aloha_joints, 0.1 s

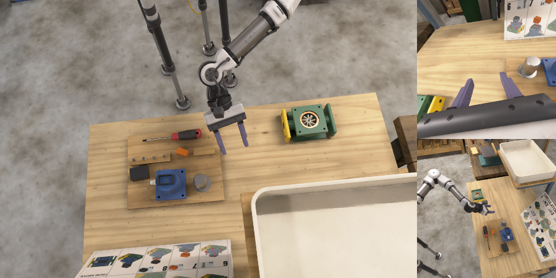R joints -42 96 105 121 148 66 -92, 809 -135 112, 78 -9 -61, -12 -99 -1, 58. Torso joints 664. Base. Camera 1072 -254 995, -34 6 -94, 43 90 -9
[-0.735, 1.668, 1.839, 2.107, 2.587, 1.153, -1.602, 0.53, 0.664, 0.000, 0.000, 0.000]

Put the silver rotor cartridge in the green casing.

[-0.575, 1.629, 1.837, 2.043, 2.626, 1.254, -1.665, 0.53, 0.661, 0.000, 0.000, 0.000]
